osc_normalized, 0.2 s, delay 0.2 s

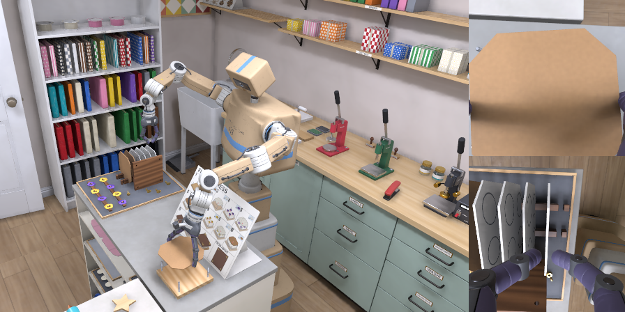R 442 -327 1059, 0 0 -100, -99 -14 0, 10, tips 0 -14 146, 0 13 146. L 583 446 971, 37 2 -93, 22 -97 7, 126, tips 0 80 143, 0 -84 140. Base. Camera 1018 1547 2031, -44 -76 -48, -88 48 5

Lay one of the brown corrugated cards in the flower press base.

[0.000, 0.000, 0.000, 0.000, 0.000, 0.000, 0.85, 0.000, 0.000, 0.000, 0.000, 0.000, 0.000, -0.002, 0.029, -0.050, 0.024, 0.016, -0.013, -1.00, 0.000, 0.000, 0.000, 0.000, 0.000, 0.000, 0.000, 0.000, 0.000]
